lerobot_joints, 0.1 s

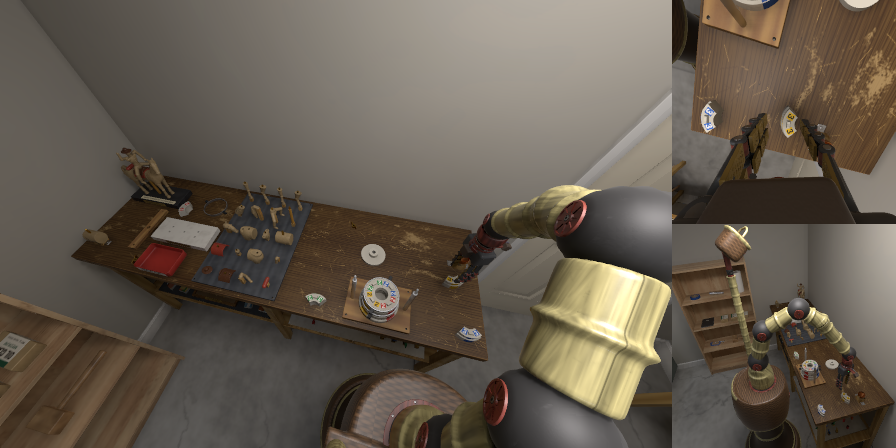R joints 13 15 32 95 1 38 -125, 557 -114 965, -1 2 -100, 94 35 0, 53. Torso joints 282. Base. Head 16 52. Camera 50 210 1766, 59 16 -79, 27 -96 0
{"j1.pos": 12.8, "j2.pos": 15.3, "j3.pos": 32.3, "j4.pos": 95.0, "j5.pos": 1.4, "j6.pos": 37.6, "j7.pos": -124.6, "grip.pos": 40, "t1.pos": 282.1, "forward.pos": 0.0, "left.pos": 0.0, "turn_left.pos": 0.0, "pan.pos": 15.6, "tilt.pos": 52.1}

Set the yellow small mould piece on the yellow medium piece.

{"j1.pos": 14.6, "j2.pos": 21.1, "j3.pos": 33.3, "j4.pos": 90.8, "j5.pos": 0.4, "j6.pos": 34.1, "j7.pos": -121.1, "grip.pos": 40, "t1.pos": 282.1, "forward.pos": 0.2, "left.pos": 0.0, "turn_left.pos": 0.0, "pan.pos": 15.6, "tilt.pos": 52.1}
